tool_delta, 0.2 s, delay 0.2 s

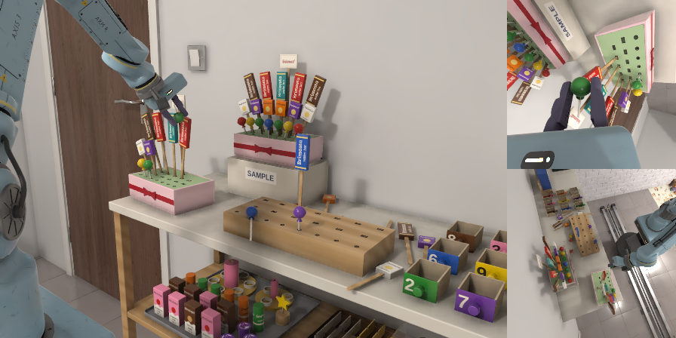R -195 146 1061, 45 80 39, -69 59 -42, 26. Base. Camera 391, 0 25 97, 100 -1 0

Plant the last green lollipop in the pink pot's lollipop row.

R489516511518536432494 B500500500
